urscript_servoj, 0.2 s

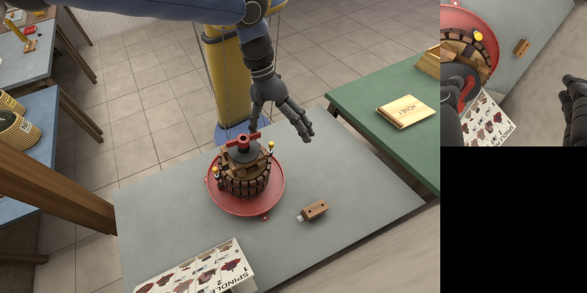R joints 105 57 -115 128 -62 -26 128, 705 -288 1113, 46 5 -89, 78 47 42, 152, tips 0 -94 176, 15 90 178, -15 91 178. Torso joints 877. Base. Camera 994 -582 1631, -54 18 -82, 47 87 -11
servoj([1.8278, 0.9982, -2.0055, 2.2413, -1.0890, -0.4530, 2.2270])
rq_move(0)
set_thumb([0.000, -0.094, 0.176])
set_index([0.015, 0.090, 0.178])
set_middle([-0.015, 0.091, 0.178])
set_torso([0.877])
set_base([0.000, 0.000, 0.0000])

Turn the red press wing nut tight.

servoj([1.8275, 1.0021, -2.0065, 2.1659, -1.0443, -0.4218, 2.1483])
set_thumb([0.000, -0.092, 0.176])
set_torso([0.876])
set_base([0.000, 0.000, 0.0005])
